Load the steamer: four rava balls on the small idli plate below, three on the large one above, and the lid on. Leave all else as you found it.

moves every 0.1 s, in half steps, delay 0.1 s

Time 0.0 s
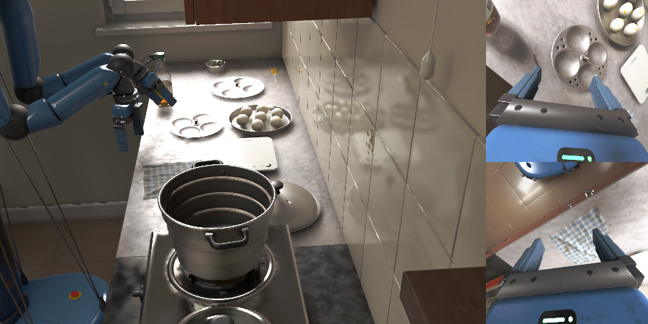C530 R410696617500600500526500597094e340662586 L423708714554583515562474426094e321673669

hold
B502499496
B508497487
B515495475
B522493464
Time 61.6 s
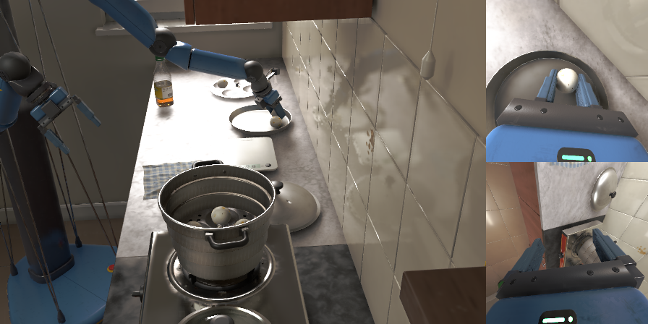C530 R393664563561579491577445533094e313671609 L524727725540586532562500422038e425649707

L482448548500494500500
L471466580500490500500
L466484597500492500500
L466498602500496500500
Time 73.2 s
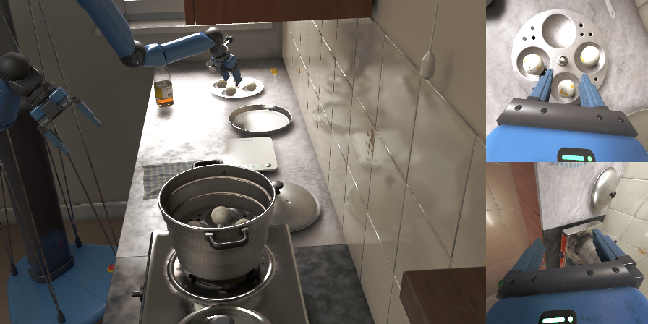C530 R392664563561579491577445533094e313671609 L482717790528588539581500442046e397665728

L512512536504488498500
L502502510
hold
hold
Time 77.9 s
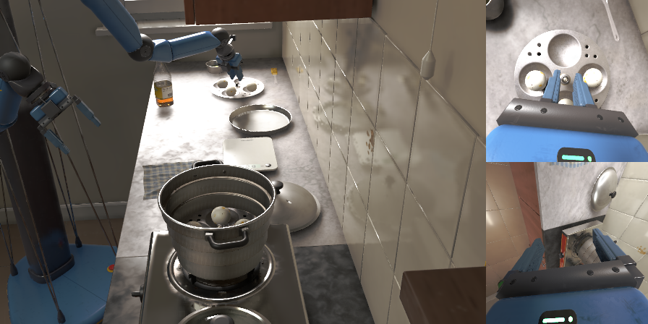C530 R393664563561579491577445533094e313671609 L485718798525587543586500449027e402662731

L497520503
L496526502
L498528501
L498524501
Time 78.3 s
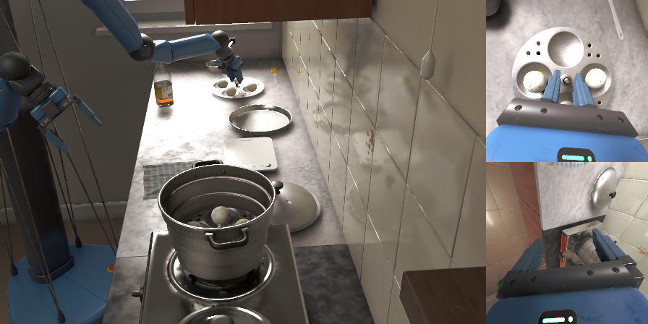C530 R393664563561579491577445533094e313671609 L485722798526587543586500449027e402662732

L500514500
hold
L500500500
L500500500500500500473
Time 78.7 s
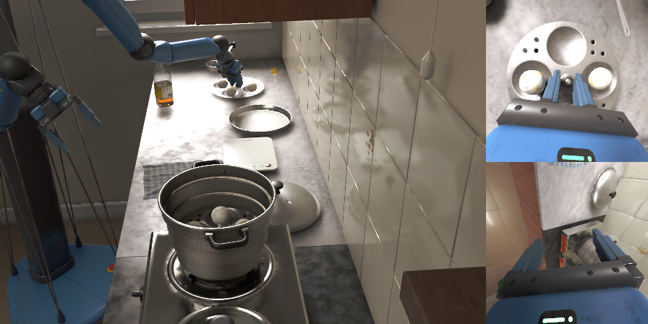C530 R393664563561579491577445533094e313671609 L485726798525587543586500449027e402661732

hold
hold
hold
hold
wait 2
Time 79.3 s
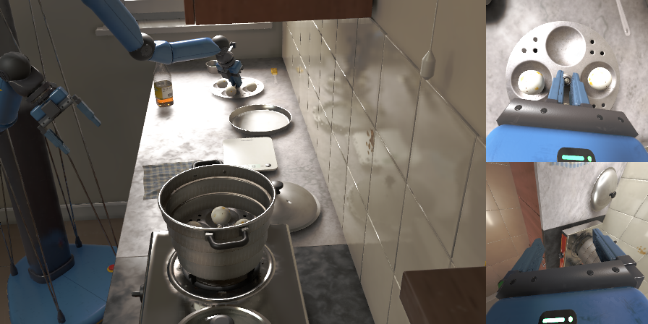C530 R393664563561579491577445533094e313671609 L485726798525587543586500449015e402661732

hold
L499472498
L498448490500504500500
L496440462500512500500
L490446432500520500500
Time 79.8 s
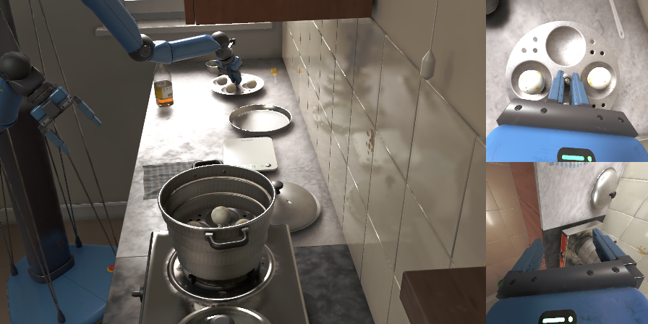C530 R393664563561579491577445533094e313671609 L485721797526587542585500447015e401662731

L488456413501520497500
L487470405499518498500
L488476402500518500500
L489478404500518500500
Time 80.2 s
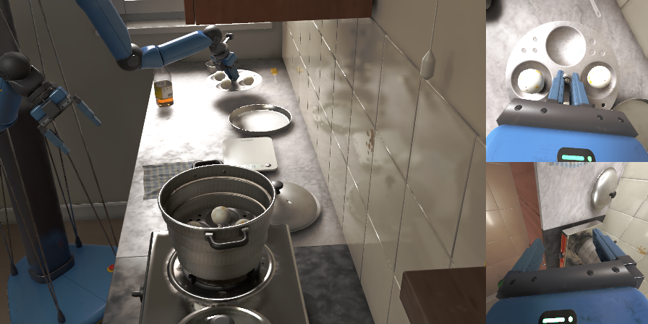C530 R393664563561579491577445533094e313671609 L482712780532587538577500436015e392668722

L489480404500518500500
L489478404500518500500
L488478402500518500500
L488478402498516501500
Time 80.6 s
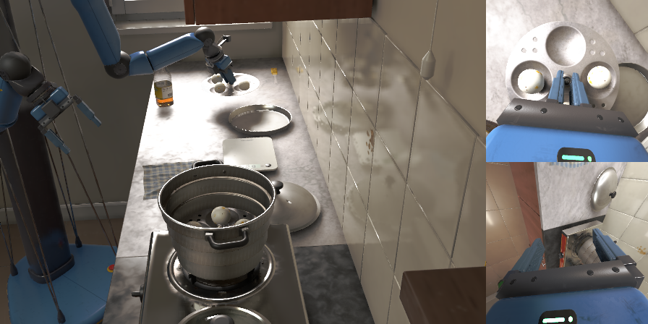C530 R393664563561579491577445533094e313671609 L479707759537586534567500426015e383671714

L486478403498516501500
L486476403500518500500
L488478402500518500500
L489478404500516500500
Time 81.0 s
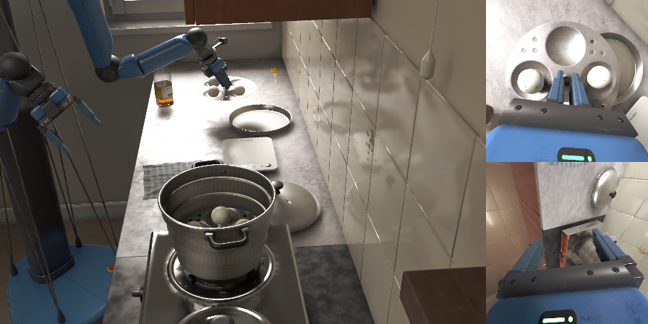C530 R393664563561579491577445533094e313671609 L476702737541587529557500418015e376673710

L489480410498518501500
L491484425497518499500
L495490456499512498500
L498496486
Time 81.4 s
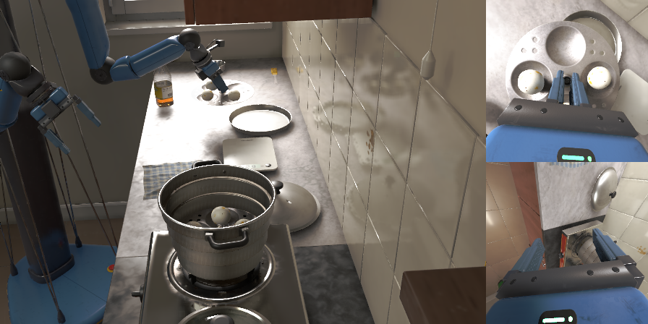C530 R393664563561579491577445533094e313671609 L474698718544587523546500411015e372673708

hold
hold
hold
hold
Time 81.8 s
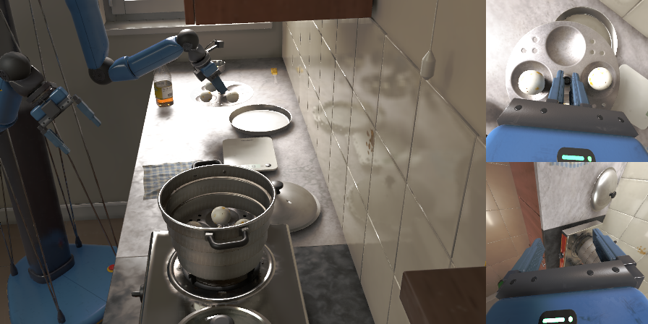C530 R393664563561579491577445533094e313671609 L474698716545586522544500410015e372673708

B502496502
B505488505
B509480510
B513472513
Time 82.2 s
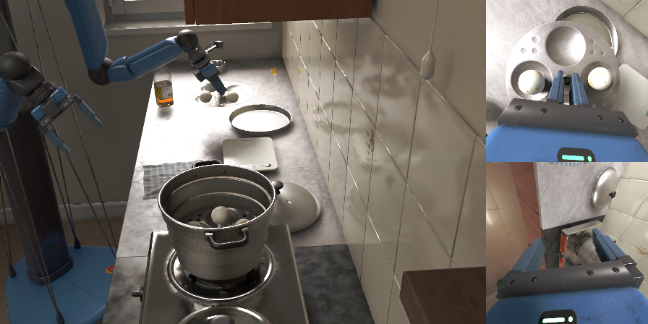C530 R393664562561579491576445534094e313671606 L473698715545587522545499411015e371673706

B517465516
B520459519
B523454523
B526449525
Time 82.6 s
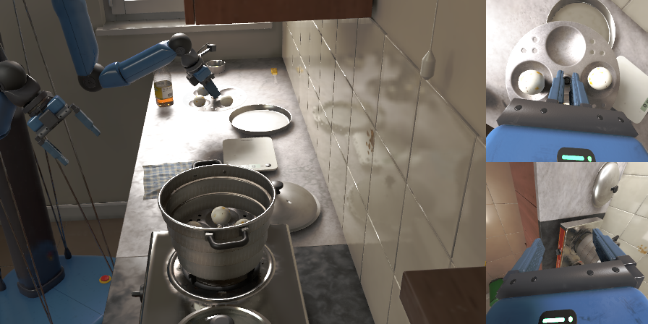C530 R396664547561579495574445537094e314671590 L467698705544586525550500413015e366673692

B527445527
B528442528
B530440529
B531439529
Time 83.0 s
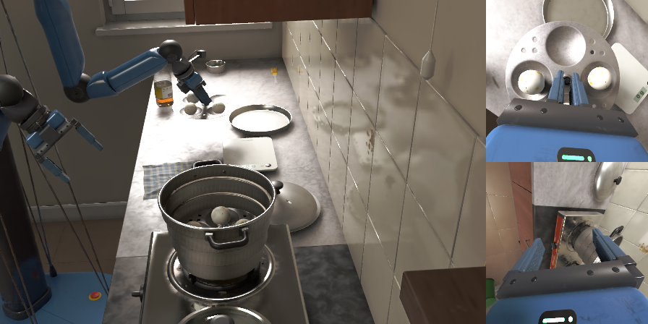C530 R402664527561579500571445544094e316671564 L459698691541587528557500418015e360673670

B530439529
B529440529
B529443528
B527447526
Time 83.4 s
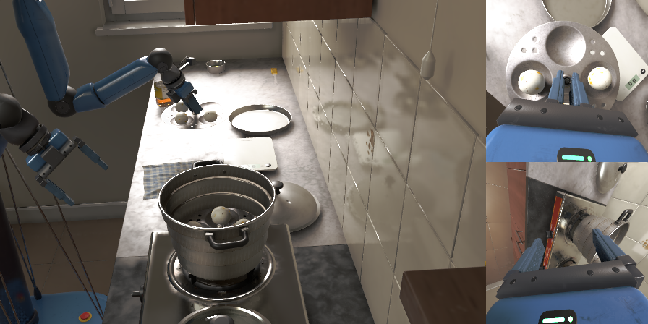C530 R410664505561579506567445550094e322671534 L453698673539586532564500423015e356673644

B524451524
B521455522
L499498503 B519461519
B516467516
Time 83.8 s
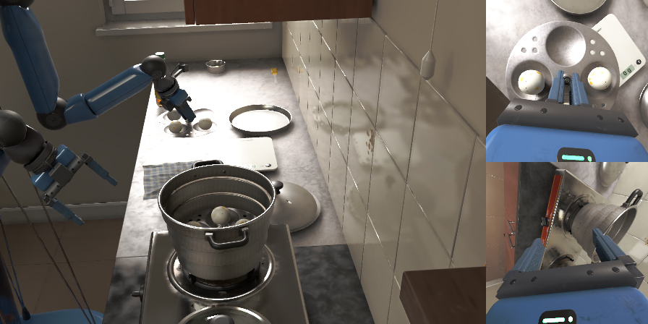C530 R419664489561579510563445554094e328671511 L449698660536586535570500428015e354673623

B512475512
B508483508
B504491504
hold
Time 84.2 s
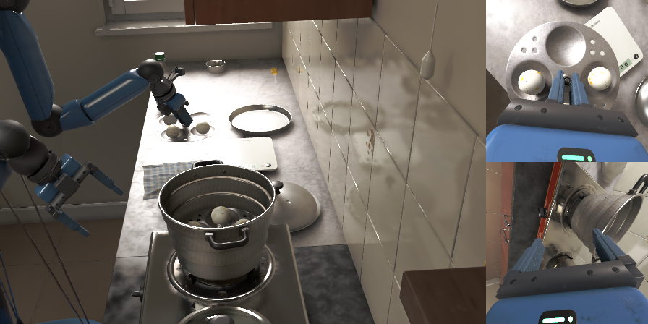C530 R423664481560579512561445556094e332671499 L447698653535586536572500431015e354673612

hold
hold
hold
hold
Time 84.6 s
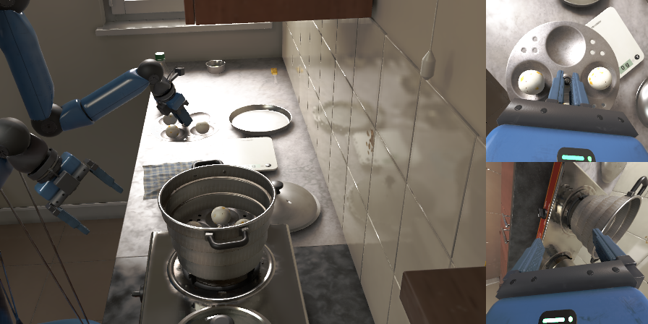C530 R422664483560579512561445557094e332671498 L447698654535587536572500431015e354673611

hold
hold
hold
hold
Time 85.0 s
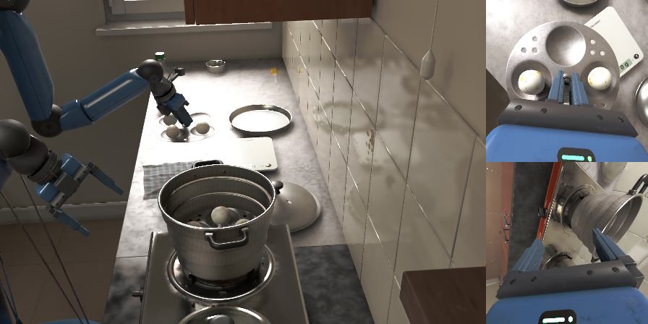C530 R423664482560579512561445557094e333671498 L447698653535586536572500431015e354673611

L502490486500504500500
L509480463500508500500
L518468434500512500500
L523458412500516500500
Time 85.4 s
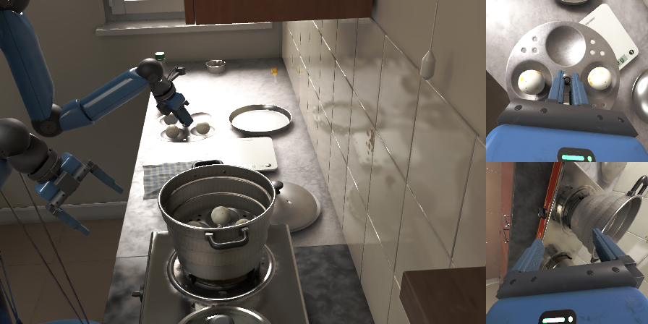C530 R423664482560579512561445557094e333671498 L449695648536586535569500428015e354673611

L523452403500518500500
L525452402500518500500
L526452404498520501500
L526454404498520501500
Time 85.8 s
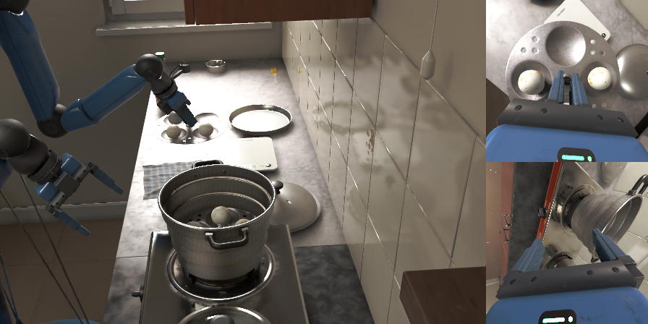C530 R423664482560579512561445557094e333671498 L454685627541586530559501419015e359673609

L525454402500520500500
L525452402500518500500
L525450402498518501500
L525452402498520501500
